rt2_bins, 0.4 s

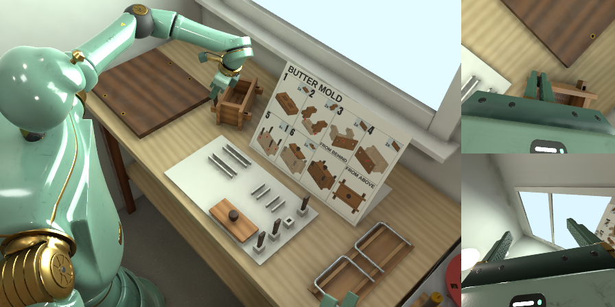R 551 -365 383, 53 59 61, 56 29 -77, 110. L 457 462 118, -34 18 -92, 47 88 0, 7. Base. Camera 324 -616 1079, 11 64 -76, 99 -17 1

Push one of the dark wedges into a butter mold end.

0 128 128 128 128 128 128 0 129 127 110 128 127 126 255 128 128 128
